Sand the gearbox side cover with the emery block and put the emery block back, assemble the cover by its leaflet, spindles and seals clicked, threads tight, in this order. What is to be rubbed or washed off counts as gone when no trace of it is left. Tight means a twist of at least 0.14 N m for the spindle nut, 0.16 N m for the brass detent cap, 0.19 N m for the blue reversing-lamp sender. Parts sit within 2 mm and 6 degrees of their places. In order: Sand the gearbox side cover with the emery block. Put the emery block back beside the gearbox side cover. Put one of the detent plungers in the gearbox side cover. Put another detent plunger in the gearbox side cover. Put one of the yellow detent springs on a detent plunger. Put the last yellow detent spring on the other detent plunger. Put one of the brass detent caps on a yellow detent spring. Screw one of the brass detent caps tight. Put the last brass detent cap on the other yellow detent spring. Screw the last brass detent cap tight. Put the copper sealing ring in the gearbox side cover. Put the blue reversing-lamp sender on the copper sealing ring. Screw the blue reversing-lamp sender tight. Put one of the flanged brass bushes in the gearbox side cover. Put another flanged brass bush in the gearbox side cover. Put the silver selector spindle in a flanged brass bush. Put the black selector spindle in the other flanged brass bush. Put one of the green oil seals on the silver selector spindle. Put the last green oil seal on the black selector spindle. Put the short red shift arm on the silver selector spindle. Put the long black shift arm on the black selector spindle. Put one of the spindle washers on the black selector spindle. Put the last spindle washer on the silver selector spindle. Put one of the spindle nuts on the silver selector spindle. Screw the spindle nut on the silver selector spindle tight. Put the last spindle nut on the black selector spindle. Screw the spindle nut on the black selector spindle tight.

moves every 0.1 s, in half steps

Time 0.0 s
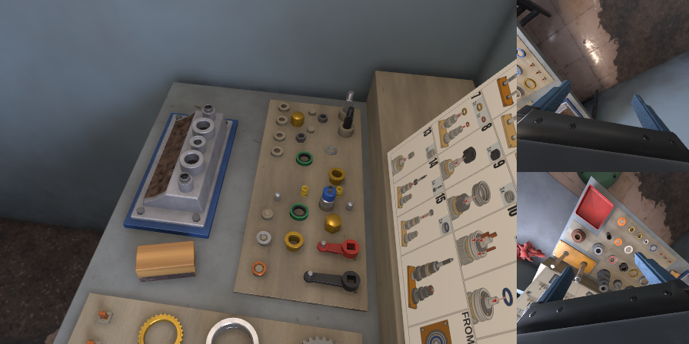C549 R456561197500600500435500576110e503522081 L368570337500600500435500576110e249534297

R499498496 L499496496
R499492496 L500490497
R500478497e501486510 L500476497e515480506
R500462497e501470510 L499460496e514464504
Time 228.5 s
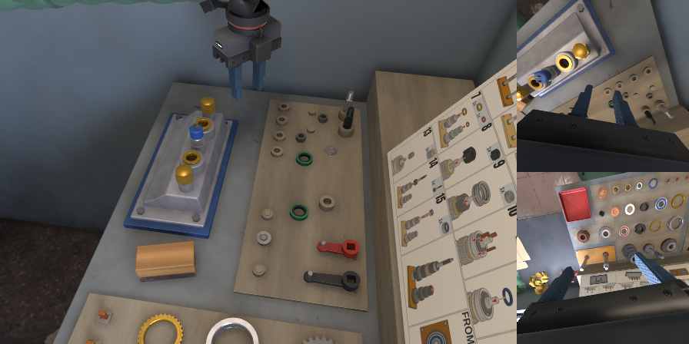C549 R477551199500600500506500600110e429511082 L499616403500600499577501564037e372576422

L591514531502464499500
L591514533502464499500
L591514533503464500500
L589512532503464500500
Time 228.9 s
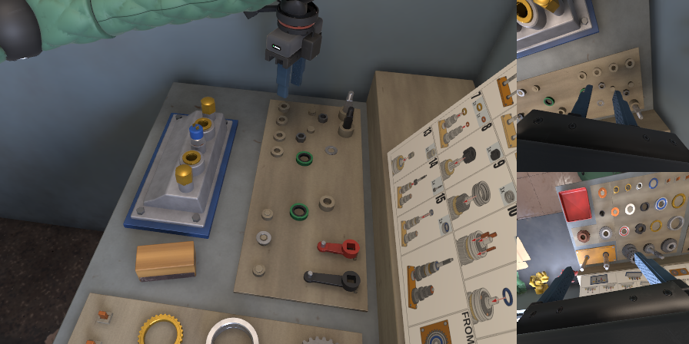C549 R477551199500600500506500600110e429511082 L517619409500600499560501580037e392589412

L591512533502464499500
L589512532503464497500
L589514532503464497500
L587512532502466499500
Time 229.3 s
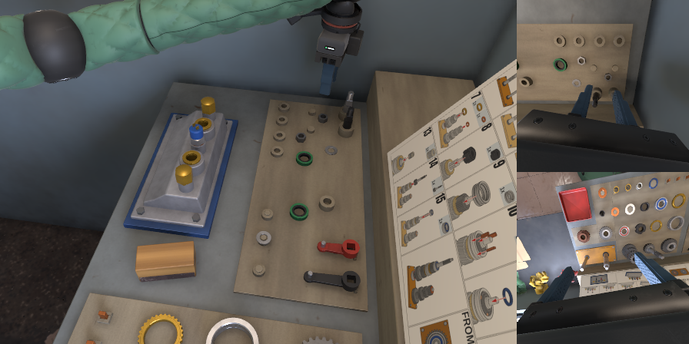C549 R477551199500600500506500600110e429511082 L539623418500600498533502595037e413591399

L580510530503468500500
L561506522504474499500
L539502512503484497500
L518500506503492497500
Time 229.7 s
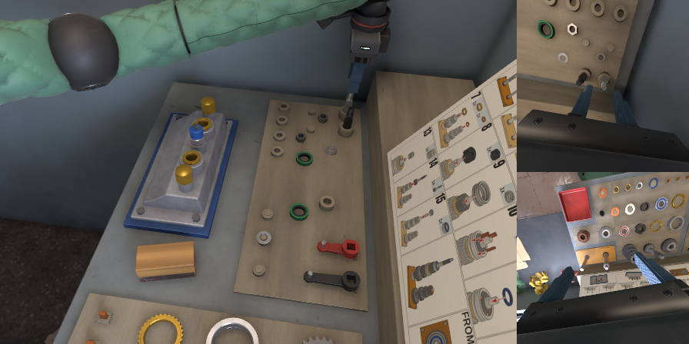C549 R477551199500600500506500600110e429511082 L551625422500600499517501599037e429586389

L503498503
hold
hold
hold
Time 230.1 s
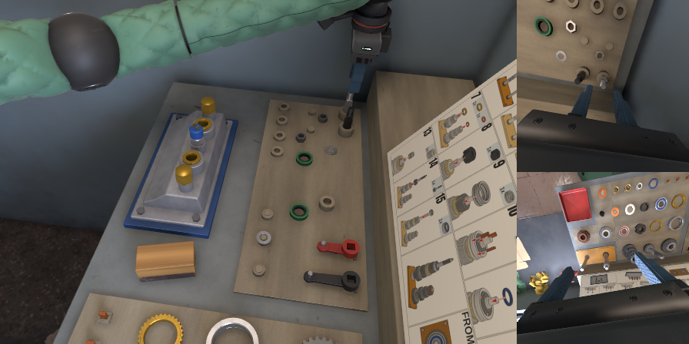C549 R477551199500600500506500600110e429511082 L552625423500600500517500599037e430586388

L497518500500502500500
L496536501500504500500
L496542498
L497536497
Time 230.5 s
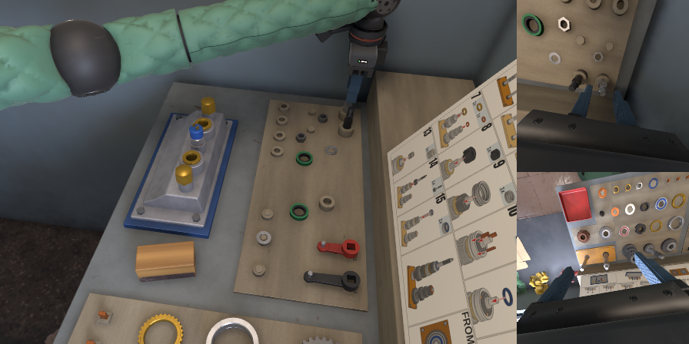C549 R477551199500600500506500600110e429511082 L552632423500600500518500598037e430588387

L497532497
L496524498
L496512498
hold
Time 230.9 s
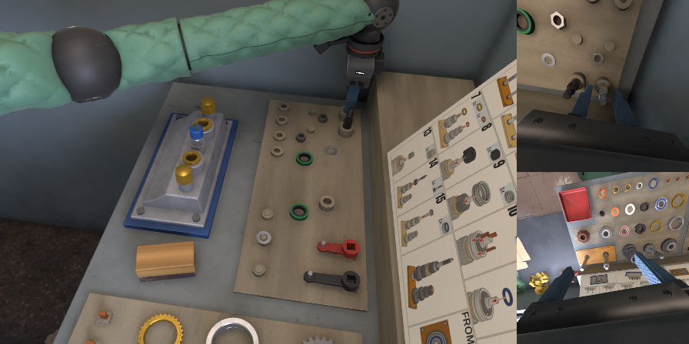C549 R477551199500600500506500600110e429511082 L552638423500600500518500598037e429590386

hold
hold
L496496498500500500462
hold
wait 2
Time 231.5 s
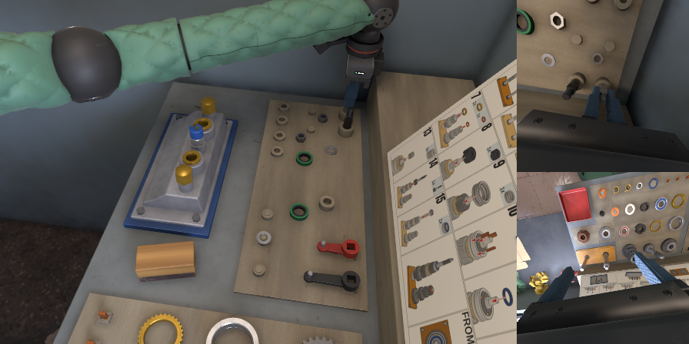C549 R477551199500600500506500600110e429511082 L552638423500600500518500598012e429590386

hold
hold
L496492498
L496488498
L497482497
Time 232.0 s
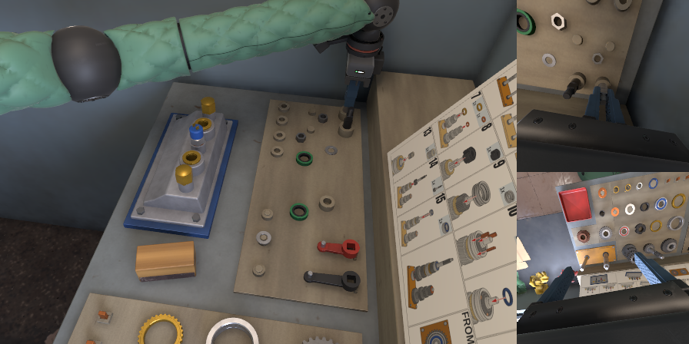C549 R477551199500600500506500600110e429511082 L551637423500600500519500598011e429590387

L499472498
L497460500
L496448498
L478448490
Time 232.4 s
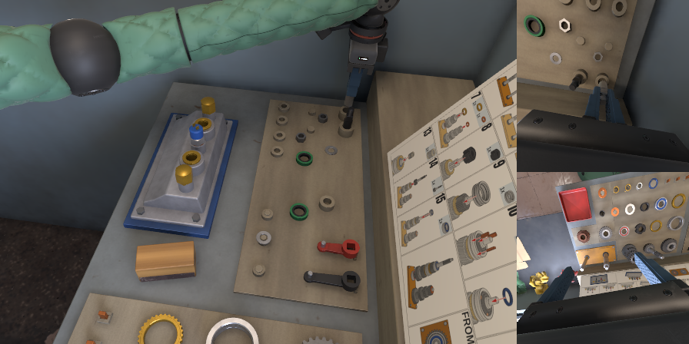C549 R477551199500600500506500600110e429511082 L551630423500600500518500598011e429588388

L449460477
L422470469e434526545
L408472465497498500500e425522550
L405470465
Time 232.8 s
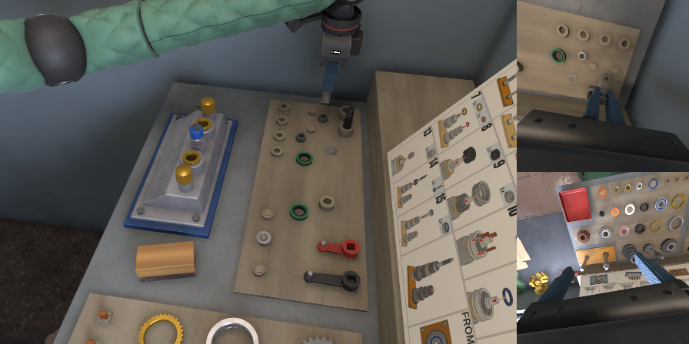C549 R477551199500600500506500600110e429511082 L535623416501600500518499598011e413592399

L407472463498498501500
L407472461e426490546
L407472461e423468551
L404470463498498501500e423464549
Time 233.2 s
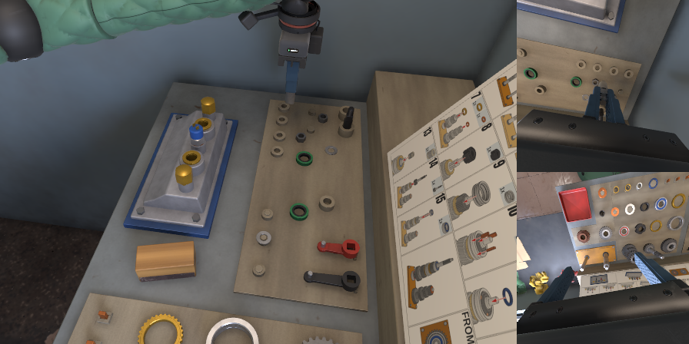C549 R477551199500600500506500600110e429511082 L515617408501600501517499599011e393589411

L405470462
L404470463
L407470463497498500500
L411472465
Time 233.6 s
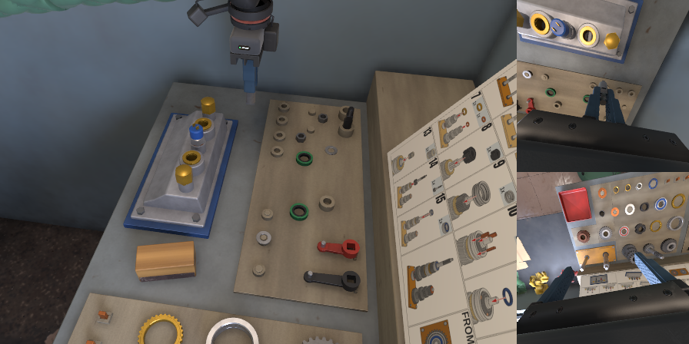C549 R477551199500600500506500600110e429511082 L496611401501600501515499599011e374578421

L422476472498498501500
L431478477
L435486479e457398520
L442496478e466370515
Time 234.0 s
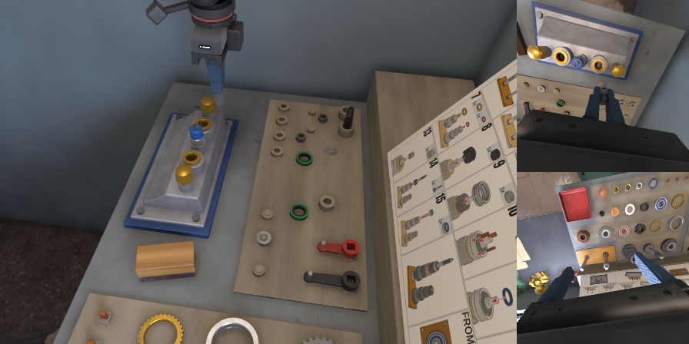C549 R477551199500600500506500600110e429511082 L484609396500600501515499599011e360555428

L448502478e477378506
L459510485e489432499
L476516494e497496500
L490522501498498501500e507540502
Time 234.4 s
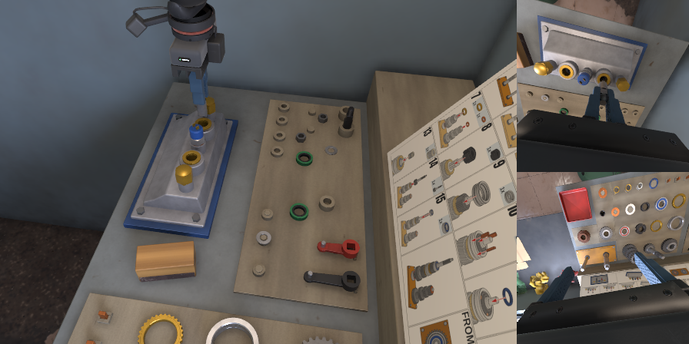C549 R477551198500600500506500600110e429512082 L476613392500600500515500599011e356533428

Le511538501
hold
L495494497
hold
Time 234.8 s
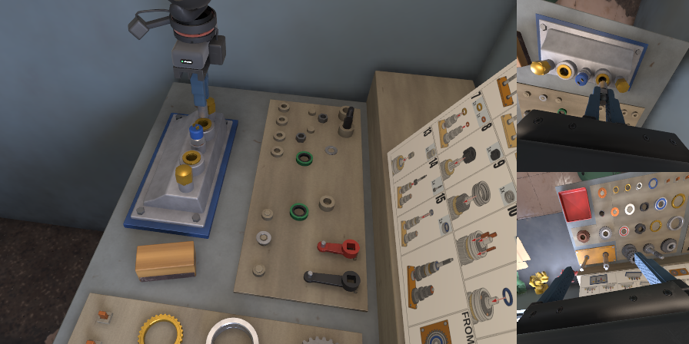C549 R477551199500600500506500600110e429512082 L476613393500600500514500599011e357533428

hold
hold
hold
L494510500
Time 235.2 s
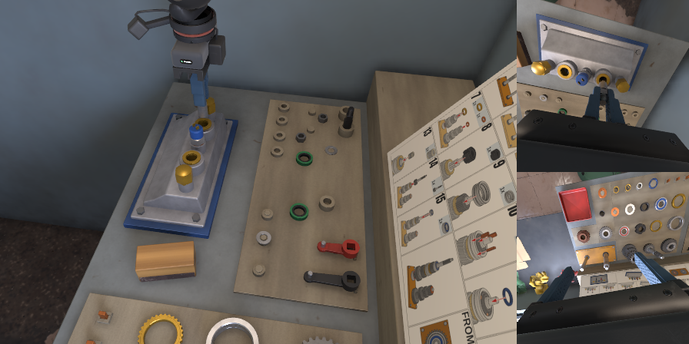C549 R477551199500600500506500600110e429512082 L476614393500600500514500599011e357533428

L493522498
L493524498
L496520498
L496518498
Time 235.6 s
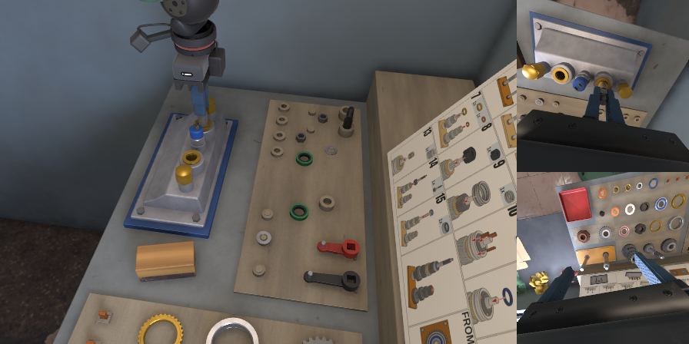C549 R477551199500600500506500600110e429512082 L476620393500600500514500599011e357535428

L496518498
L496518498
L494518500
L494516500
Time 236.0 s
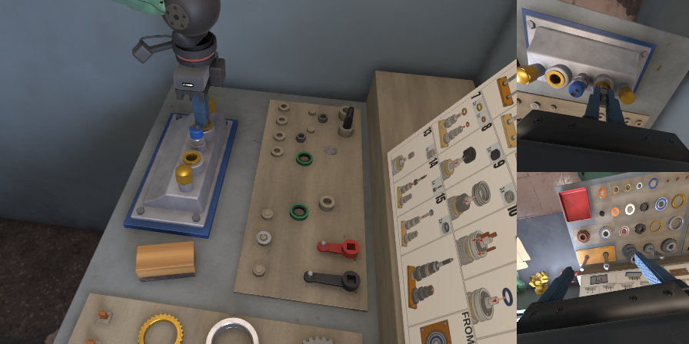C549 R477551199500600500506500600110e429512082 L476624393500600500514500599011e358538428

L496516498
hold
hold
L496514498
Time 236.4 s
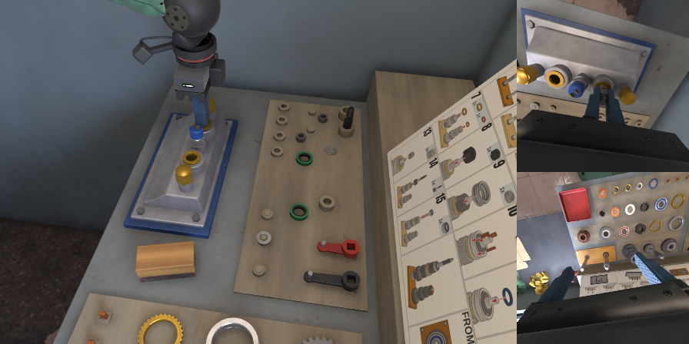C549 R476551199500600500506500600110e429512083 L476624393500600500514500599011e358540428

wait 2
L496508498
L496502498
L496496498
L496492498
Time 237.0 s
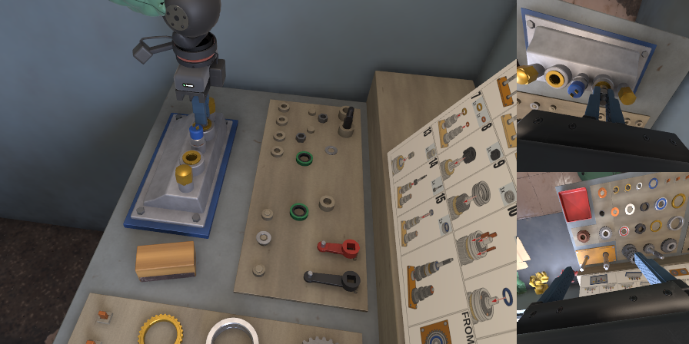C549 R477551199500600500506500600110e429512083 L476624393500600500514500599011e358539428

L496490498
hold
hold
L496494498
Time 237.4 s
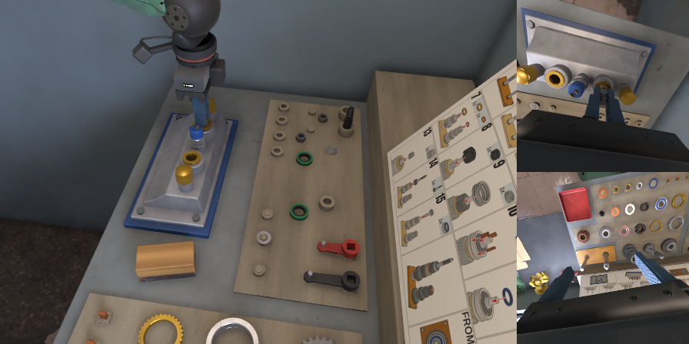C549 R477551199500600500506500600110e429512082 L476624393500600500514500599011e358538428

L496496498
hold
hold
L496498498500502500515
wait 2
